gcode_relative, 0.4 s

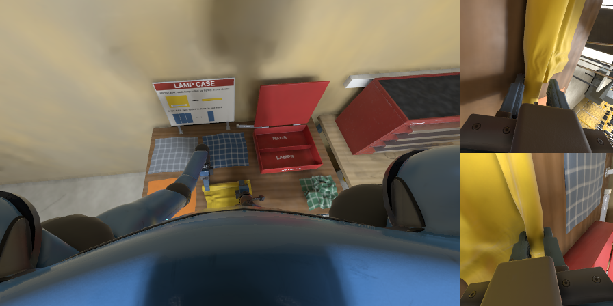R 331 -99 29, 71 0 -71, 71 1 71, 24. L 339 100 30, -70 -1 -71, -71 0 70, 37. Base. Head -6 63. Camera 93 -6 920, 45 -5 -89, -10 -99 0

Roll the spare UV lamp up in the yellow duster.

T1 G91 G1 X0.0 Y0.0 Z0.0 A0.0 B0.0 C0.0 S15.9
T2 G91 G1 X0.1 Y-0.1 Z-0.5 A0.0 B0.0 C0.0 S29.0
